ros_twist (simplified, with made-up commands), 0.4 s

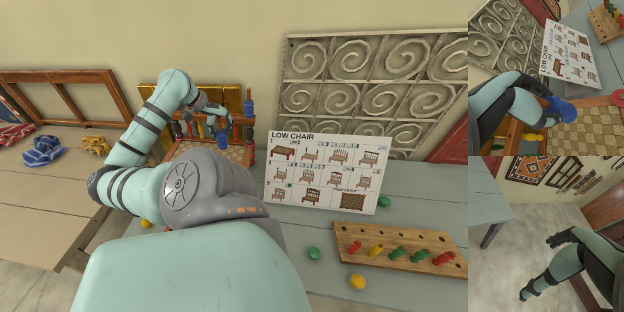R 534 -211 399, -1 0 -100, 100 0 -1, 81, tips 13 -10 103, 18 89 104, 3 90 105. L 51 598 337, 1 -1 -100, -97 -23 0, 29, tips 13 -17 105, 20 -58 105, 6 -59 106. Base. Head 81 43. Camera 40 84 711, 6 72 -69, 99 -15 -7

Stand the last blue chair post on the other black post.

right_twist: {linear: {x: 0.000, y: 0.000, z: 0.000}, angular: {x: 0.00, y: 0.00, z: 0.00}}
right_gripper: {position: 0.081}
right_thumb: {thumb_x: 0.000, thumb_y: 0.000, thumb_z: 0.000}
right_index: {index_x: 0.000, index_y: 0.000, index_z: 0.000}
right_middle: {middle_x: 0.000, middle_y: 0.000, middle_z: 0.000}
left_twist: {linear: {x: -0.095, y: 0.137, z: 0.043}, angular: {x: -0.01, y: 0.01, z: 0.71}}
left_gripper: {position: 0.015}
left_thumb: {thumb_x: 0.000, thumb_y: 0.000, thumb_z: 0.000}
left_index: {index_x: 0.000, index_y: 0.000, index_z: 0.000}
left_middle: {middle_x: 0.000, middle_y: 0.003, middle_z: -0.001}
cmd_vel: {linear: {x: 0.000, y: 0.000}, angular: {z: 0.000}}
head: {pan: 0.00, tilt: 0.00}
